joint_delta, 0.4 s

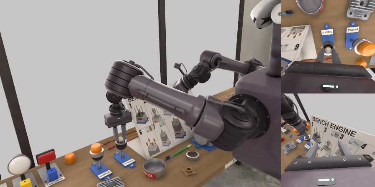R joints 86 36 -68 119 -67 -32 -54, 535 24 247, 67 46 -57, 57 -82 0, 69. L joints 119 33 -129 80 -72 27 122, 571 257 111, 0 -1 -100, 19 98 -1, 24. Torso joints 662. Base. Camera -197 699 618, 76 -56 -33, -61 -79 -6

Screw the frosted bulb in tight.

R501499500500498500502500 L526484453511533525039496 T499 B500500500
